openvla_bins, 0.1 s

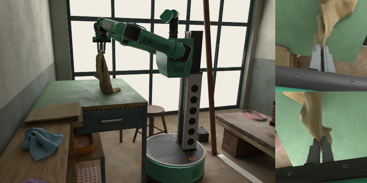R -337 -355 1771, -5 97 24, -96 2 -28, 6. L -259 -297 1518, -4 97 24, 96 -3 27, 4. Base. Camera 1225, 1 -97 -25

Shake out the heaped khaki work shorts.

121 137 128 127 127 132 16 120 137 127 127 127 132 13 128 128 128
